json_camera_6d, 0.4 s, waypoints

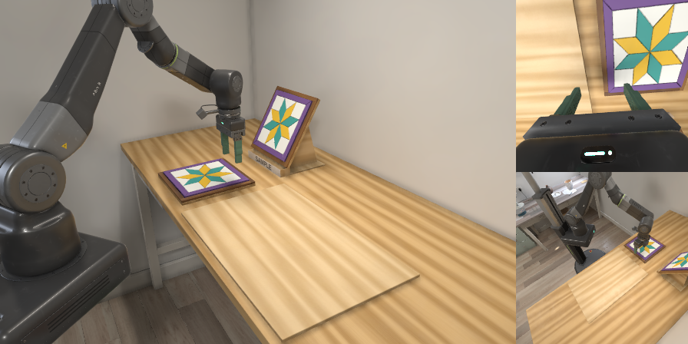R -82 -55 1261, 3 92 40, -49 -33 81, 80. Base. Camera 584, -4 -92 -40
{"arm": {"position": [-0.082, -0.055, 1.261], "rotation": [-0.873, 0.220, -0.435, -0.486, -0.335, 0.807], "gripper": 0.080}, "base": [0.000, 0.000, 0.000]}

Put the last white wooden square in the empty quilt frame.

{"arm": {"position": [-0.081, -0.059, 1.259], "rotation": [-0.871, 0.224, -0.436, -0.489, -0.332, 0.806], "gripper": 0.080}, "base": [0.000, 0.000, 0.000]}
